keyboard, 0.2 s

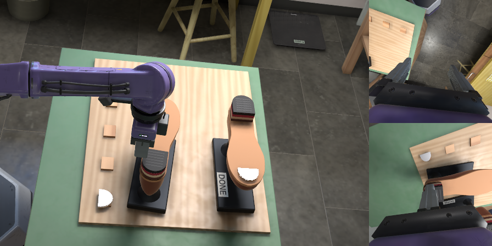R 56 1041 848, 0 100 0, 8 0 100, 0. L -10 896 1481, 0 100 0, -16 0 99, 94. Base. Camera 1250, 11 74 67, 99 -14 0

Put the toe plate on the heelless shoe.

R> a19 f20
